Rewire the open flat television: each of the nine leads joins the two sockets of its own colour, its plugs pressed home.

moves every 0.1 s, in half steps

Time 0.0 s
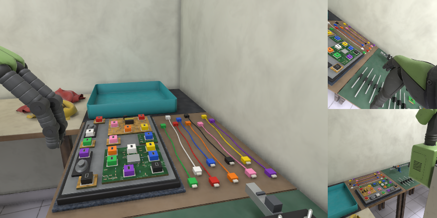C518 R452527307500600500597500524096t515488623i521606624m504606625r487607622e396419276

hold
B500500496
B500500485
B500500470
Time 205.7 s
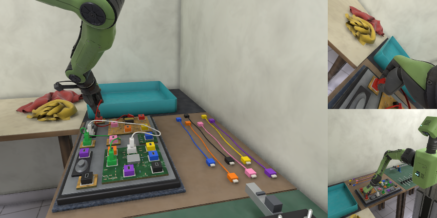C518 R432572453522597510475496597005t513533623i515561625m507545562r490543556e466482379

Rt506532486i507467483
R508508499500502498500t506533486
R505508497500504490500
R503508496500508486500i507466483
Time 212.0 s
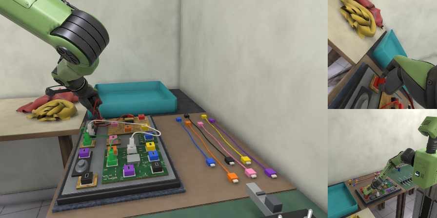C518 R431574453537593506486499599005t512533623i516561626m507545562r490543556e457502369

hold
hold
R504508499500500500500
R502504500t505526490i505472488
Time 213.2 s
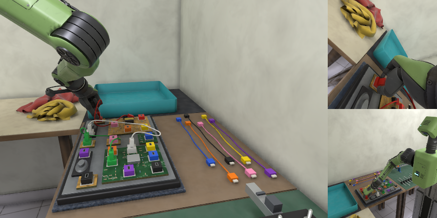C518 R432574453537593506486499599015t513526624i515568625m507544566r490540561e456502369

Rm500500506
R502498500502500502500i500499500m499500506r500500504
R512490500503500509500m499500504
R520482501503498517500
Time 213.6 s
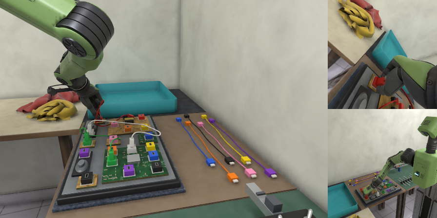C518 R432573453535594507486498599015t515526624i515568625m506543572r490540565e459498370

R512478502500496524500m500500502
R498482500494496525500t500505500i500496500
R494484499i500495500
R494484499496500501500t500505500i500492500
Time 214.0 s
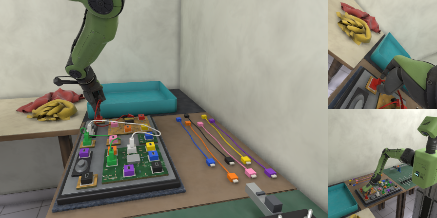C518 R433569454520598505484498599009t515530625i516564626m506543574r490540566e467476384

R496488497499500496500t500505500i500495500
R500494498t500505500i500495500
R502500500t500505500i500496500
R502502500500500502500t501504499i501495499
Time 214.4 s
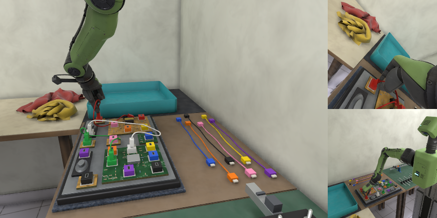C518 R433568453522597505484498599000t515536625i516558626m506543574r490540566e467474386

R502504500t501514495i502485495m500500497r500500498
R502506500t500501500i500499500m500501500r500500501
R504508499i500501501m500500501r500500501
R507510497500500502500t500501500i501498499m500500501r500500501
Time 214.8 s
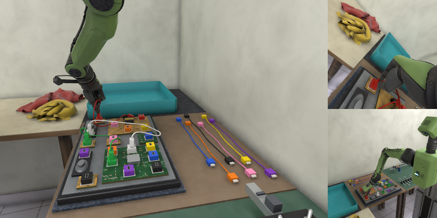C518 R433569454521598506484498599000t515538624i516557626m506544574r490540566e467475385

R506510499i501496499m500500498r500500498
R508512499500500502500t500499500i500498499
R507512495t500501500i500497500
R507514493498502498500t500503499i500496499m500500498r500501498
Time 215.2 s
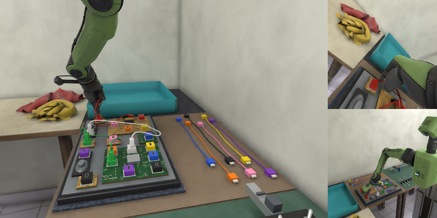C518 R433569454520598506484497599000t515538624i516556626m506544572r490540564e467475385

Rt501505499i501494498m500500497r500501498
R509514495498500502500t501503499i501495498m500500497r500500497
Rt501502500i501496499r500500498
Rr500500499
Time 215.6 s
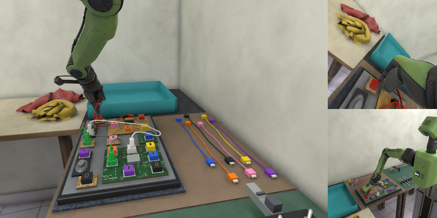C518 R433569454519598506484497599000t515538624i516556625m506544569r490541561e467475385

hold
Rr500500501
Rt500501499i500497499m500500501
R507510497t500498500i500501500m500500502r500500502
R503506496t500492500i499508500m500499503r500500503
R500502498t500488501i499512500m500499504r500499504
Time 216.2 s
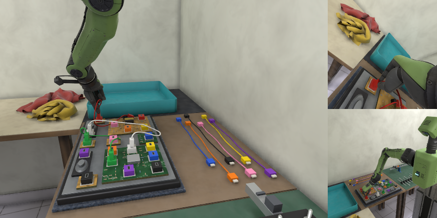C518 R433569454520598506484497599000t515537623i516556625m506544571r490541563e467475385

R500498498498500498500t500487501i499513500
R500484500497492485500t500489501i499510501m500500502
R498466500495484473500t500496500i499504500
R492450501493478460500t500499500i500501500
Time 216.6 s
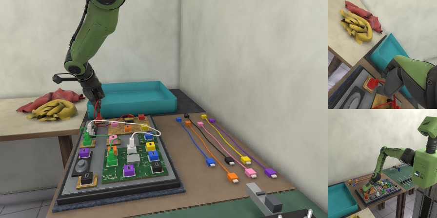C518 R433567454526596505480500598017t515524625i515569625m506543574r490540566e467469391

R484436501494474452500t500501500i500499500
R482416499505484450500
R488398498515498450500
R502396498518498446500
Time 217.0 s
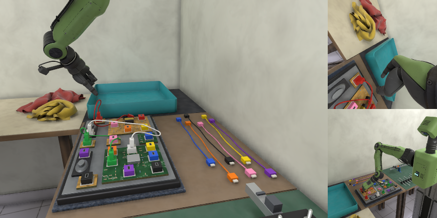C518 R432547454560579512470509595016t515525625i515569626m506543574r490540566e463455409

R511406508517492440500
R510414524519488438500
R509414532521486439500
R519412528519490440500
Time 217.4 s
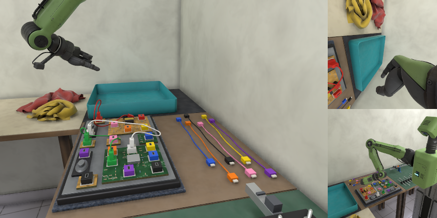C518 R434526459586544527466510593016t515525625i515568626m506543574r490540566e446443432

R536416516516502446500
R557452502516520480500
R568498496515534519500
R567536502511534541500
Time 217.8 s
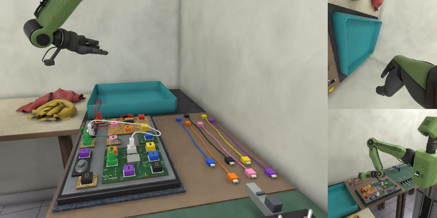C518 R445515461594527519479504598016t515525625i515569626m506543574r490540566e453444424

R555564512507526544500
R541588519490506533500
R531604522474486520500
R520614516464474518500
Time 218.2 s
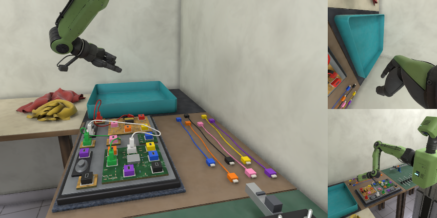C518 R455534463586550509485507599016t515525625i515569626m506543574r490540566e463455408

R513614506465470524500
R508610499473474536500
R504598499482482546500
R500576498490490545500
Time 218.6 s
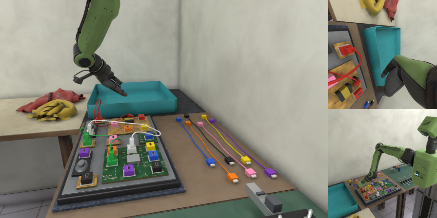C518 R457558464569571511464520591016t515525625i515569626m506543574r490540566e465460402

R498552500496494536500
R498526502500498522500
R498508502
hold
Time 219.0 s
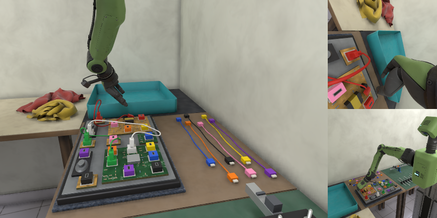C518 R457565464555582512459515590016t515525625i515568626m506543574r490540566e466465397

R498500500
hold
hold
B500500496
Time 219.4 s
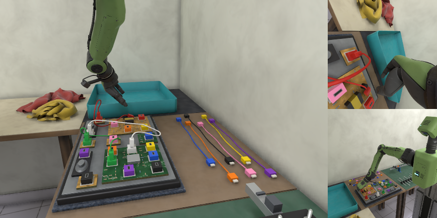C518 R457565464555582512459515590016t515525625i515568626m506543574r490540566e466465397

B500500486
B500500477
B500500479
hold
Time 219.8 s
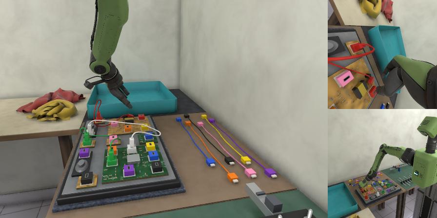C518 R463565457556582509464515592016t515525625i515568626m506543574r490540566e469465391

hold
hold
R500508502501496504500t500503499i500497499 B500500500
R500518500504492511500t501508498i501492498m500500499r500501499
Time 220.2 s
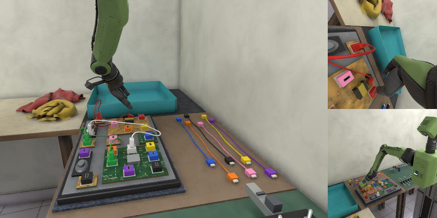C518 R462567458554584510462513591014t515526624i515567625m506543574r490540566e469466389

R502528500505490515500t500503499i500497499m500501500r500501500
R502532500507488517500t501507499i501493499m500500498r500500498
R500530502510488514500t501511497i501489497m500500497r500500497
R498524502508492510500t501513496i502488496
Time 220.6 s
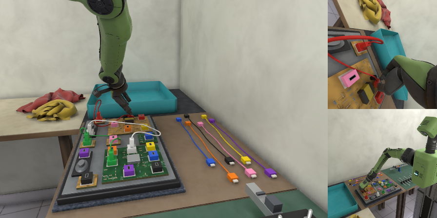C518 R462573458543588519453504588000t516537622i516556623m506543571r490540563e469477379

R498516500507496505500t499493502i499508502m500500502r500500502
R500512500t499489503i498512503m500500502
R500510502504500501500t500487503i498514503m500500502
R499510504504500499500t500491502i499505501m500500501
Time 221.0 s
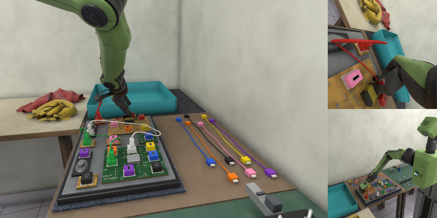C518 R462576459542588523452500588013t514528624i515568625m507543573r490540566e467483375

R498506502i500501500
R498504498502500500500t501495501i500498500
R500504498
Rt503496500
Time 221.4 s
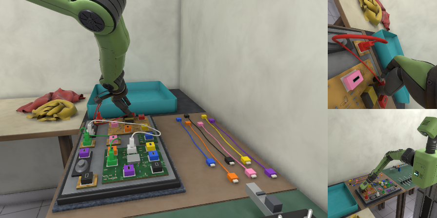C518 R462576459542588524452499588014t513526625i515567626m507543574r490540566e466485373

Rt504496500
Rt503503500i500495500
Rt502506500
Rt502509500i501494500
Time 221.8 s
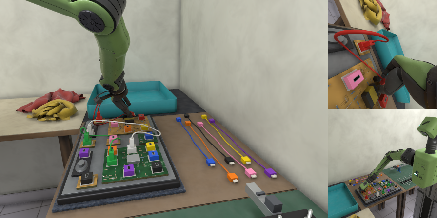C518 R462576459542588524452499588009t514529624i515564626m507543574r490540566e466485373

Rt501504500i501494500
Rt500504500
Ri500496499
Rt501510497i501489496m500500498r500500498
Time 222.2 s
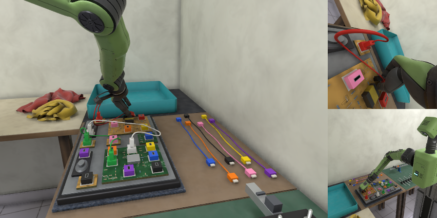C518 R462577459542588524452499588000t515535624i516557625m507543574r490540566e466485373

Rt500501499i500497499m500500501r500499500
Rt501504499i501495499m500500499r500500499
Rt501504499i501496499m500500497r500500497
Rt501507498i501493498r500500497
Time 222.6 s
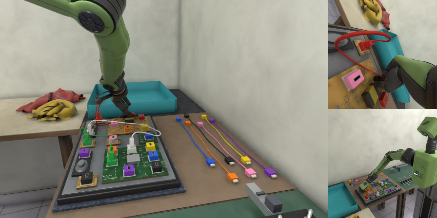C518 R462576459542588524452499588000t516540623i517552624m507543571r490540563e466485373

Rt499497502i499505502m500500502r500500502
hold
Rt499497501m500500502
Rm500500501
